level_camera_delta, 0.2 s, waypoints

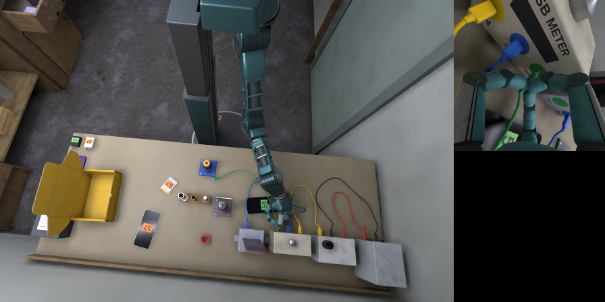R 233 1029 -19, -6 59 -81, -92 -35 -19, 5, tips 0 -13 136, 5 3 132, -12 7 136. Base. Camera 1072, 1 95 30, 100 -1 0

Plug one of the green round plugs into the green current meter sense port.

R499501499500501495495t500506497i499499500m507496495 B500500500
